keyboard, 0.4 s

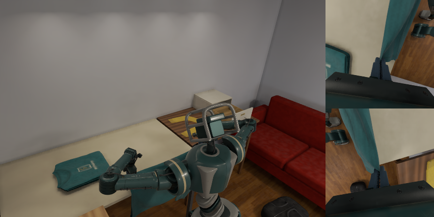R 345 1065 1431, -9 99 14, -55 -16 82, 4. L -173 1065 1082, -10 98 15, 56 18 -81, 4. Base. Camera 1944, 2 46 89, 100 -5 0

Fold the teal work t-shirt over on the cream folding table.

R> a35 f13 w51 i2 j1 x2 L> a36 f12 w51 i1 j1 x4
